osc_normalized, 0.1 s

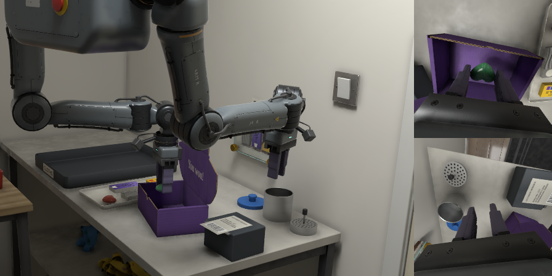R 507 -203 183, 0 7 -100, -100 -9 0, 28. L 348 70 109, 0 0 -100, 49 87 0, 49. Base. Camera -784 -1025 654, 74 62 -25, 65 -76 5

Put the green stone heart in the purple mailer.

[0.000, 0.000, 0.000, 0.000, 0.000, 0.000, 0.39, 0.003, 0.000, -0.107, 0.000, 0.000, 0.000, 0.02, 0.000, 0.000, 0.000]
